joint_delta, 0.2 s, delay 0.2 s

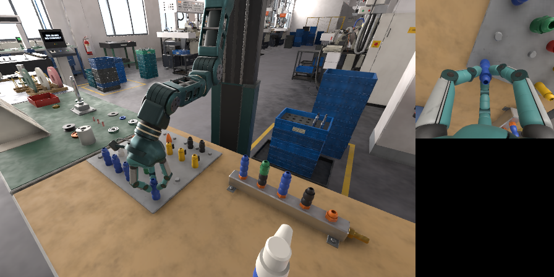R joints -3 17 77 -14 -56 -158, 544 -1 55, 0 0 -100, -96 27 0, 15, tips 0 -15 152, 15 9 152, -14 8 151. Torso joints 842. Base. Camera 815 308 438, -76 -38 -52, -45 89 -1

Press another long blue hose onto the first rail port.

R460500542485452521498t500525485i470482478m529483478
